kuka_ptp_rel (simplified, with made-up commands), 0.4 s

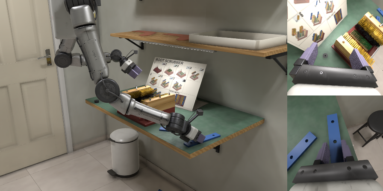R joints 9 14 -4 57 68 -28 113, 536 -302 25, 72 31 -62, 39 -92 0, 35. L joints -33 13 10 126 -143 48 -28, 318 287 205, 71 -27 -65, -35 -94 0, 92. Torso joints 608. Base. Camera 137 -1474 638, 12 94 -31, 99 -13 -3

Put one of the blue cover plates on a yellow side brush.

R: PTP_REL {A1 -2.86, A2 1.14, A3 0.75, A4 9.05, A5 -8.62, A6 -3.23, A7 10.86}
R: GRIP(23.7)
